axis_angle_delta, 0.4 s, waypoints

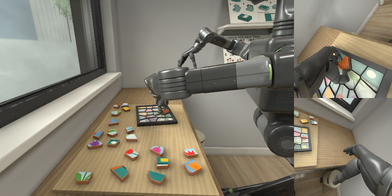R 393 -336 256, -1 0 -100, 97 -26 -1, 96, tips 15 -12 123, 21 106 124, 4 106 125, -13 107 122, -28 104 102. L 483 -74 33, 1 0 -100, 12 99 0, 22, tips 17 -21 107, 17 -71 108, 7 -45 63, -10 -43 56, -22 -42 51. Base. Camera 254 754 395, 35 -88 -31, -93 -36 -3

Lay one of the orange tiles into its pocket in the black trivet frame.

right position: 0.0 0.1 0.0
left position: 0.0 0.0 0.0; rotation: -0.39 0.32 0.86 0.9; gripper: 2.0; index: 0.0 0.1 0.0; middle: 0.0 0.0 0.0; ring: 0.0 0.0 0.0; little: 0.1 0.1 0.0
base: 0.0 0.0 0.0
